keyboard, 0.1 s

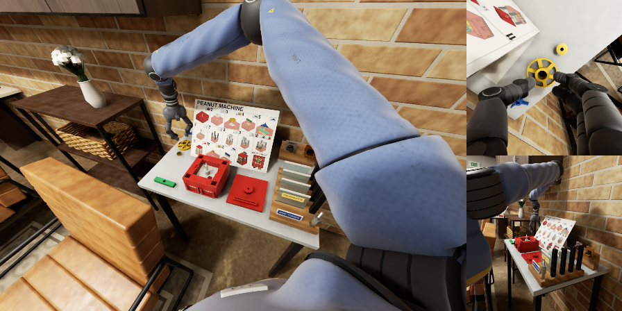R -291 516 707, 0 100 -1, -92 0 -39, 32, tips 0 -28 176, 15 26 178, -15 27 178. Base. Head -19 43. Camera 575, 0 69 72, 100 0 0

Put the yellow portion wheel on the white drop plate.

> w1 x1
